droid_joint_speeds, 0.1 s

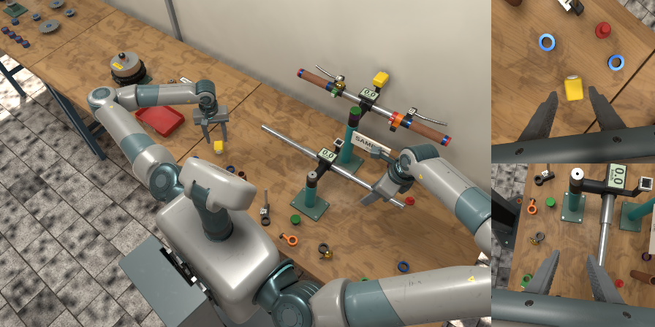R joints 132 42 -124 121 -54 58 -36, 488 -143 259, -3 31 -95, 99 12 0, 51. L joints 120 90 -127 129 -94 85 -92, 386 485 82, 0 -1 -100, -77 64 0, 57. Torso joints 714. Base. Camera -110 -372 1279, 34 47 -82, 73 -68 -9

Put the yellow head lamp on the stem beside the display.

[0.00, 0.01, 0.00, 0.00, 0.00, 0.00, 0.00, 0.60, -0.02, -0.05, -0.01, 0.00, -0.03, -0.01, 0.04, 0.55, 0.000, 0.000, 0.000, 0.00]
